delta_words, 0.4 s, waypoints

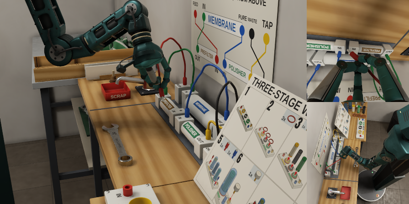R 9 397 1223, 32 93 20, 7 -24 97, 8, tips 0 18 128, 8 5 150, -8 5 151. Base. Camera 538, -1 34 94, 100 3 0

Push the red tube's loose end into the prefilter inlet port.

R right 23 up 13 away 14 tipaway 17 cw 15 tipright 7 open 4t500500501i480489486m519489486 B500500500
